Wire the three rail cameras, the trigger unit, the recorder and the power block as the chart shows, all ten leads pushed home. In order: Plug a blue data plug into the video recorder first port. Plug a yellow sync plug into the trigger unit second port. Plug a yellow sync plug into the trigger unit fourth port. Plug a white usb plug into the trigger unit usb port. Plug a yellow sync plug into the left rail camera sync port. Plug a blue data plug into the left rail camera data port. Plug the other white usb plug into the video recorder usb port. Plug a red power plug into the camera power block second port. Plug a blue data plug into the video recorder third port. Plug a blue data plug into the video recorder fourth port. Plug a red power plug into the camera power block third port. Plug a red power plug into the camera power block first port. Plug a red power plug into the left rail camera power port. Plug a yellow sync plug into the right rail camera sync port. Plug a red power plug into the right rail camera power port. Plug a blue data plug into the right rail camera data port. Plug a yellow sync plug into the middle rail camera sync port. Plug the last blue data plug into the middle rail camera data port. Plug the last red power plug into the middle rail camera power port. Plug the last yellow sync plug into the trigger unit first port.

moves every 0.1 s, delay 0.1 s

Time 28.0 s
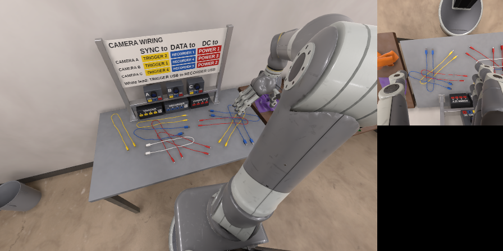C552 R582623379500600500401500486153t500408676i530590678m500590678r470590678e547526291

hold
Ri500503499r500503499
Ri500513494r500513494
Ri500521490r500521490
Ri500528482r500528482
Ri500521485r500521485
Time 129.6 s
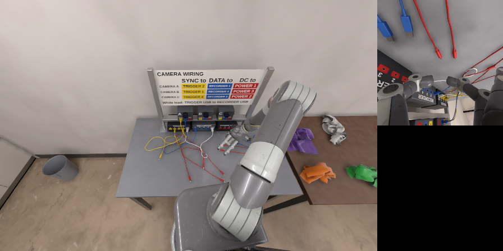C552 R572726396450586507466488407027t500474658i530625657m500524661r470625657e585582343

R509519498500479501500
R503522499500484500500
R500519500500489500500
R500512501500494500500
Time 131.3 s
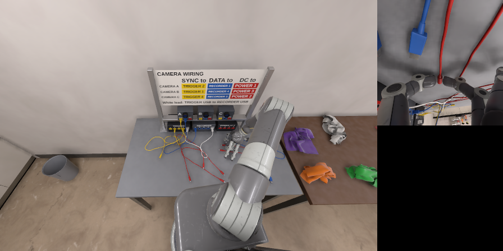C552 R573745395449586494493488401010t500481658i530625657m500514660r470625657e586603350

Rt500504500m500495500
Rt500504500m500495500
Rt500502498m500495497r500499501
Rt500509494i500496504m500484489r500494505
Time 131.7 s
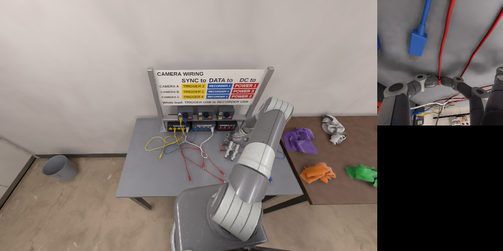C552 R573745395450586494493488401005t500483658i530625657m500511661r470625657e586603350

Rt500515489i500493506m500475481r500493506
Rt500514491i500493506m500477484r500493506
Rt500511493i500492506m500482488r500492506
Rt500508495i500492506m500486491r500492506
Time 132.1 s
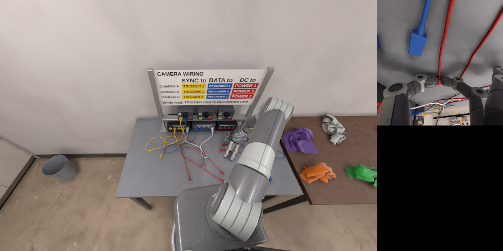C552 R573745395450586494493488401004t500483658i530618662m500511660r470618663e586603350

Rt500509494i500509492m500485490r500508493
Ri500514488r500512490
Ri500514487
hold
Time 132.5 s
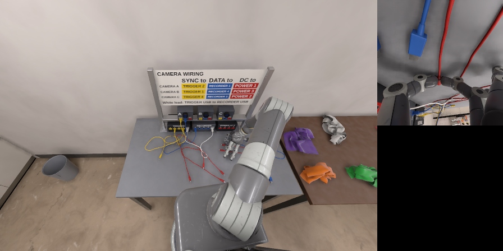C552 R573745395450586493493488401004t500483658i530626656m500511660r470623658e586603350

Ri500500499
Ri500501499
hold
hold
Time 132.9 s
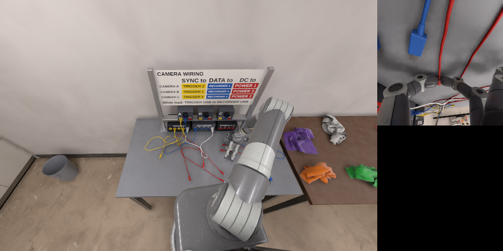C552 R573745395450586494493488401004t500483658i530626656m500511660r470626656e586603350

hold
hold
R496492498499502500500
R490483497499506500500
R479478495498514500500
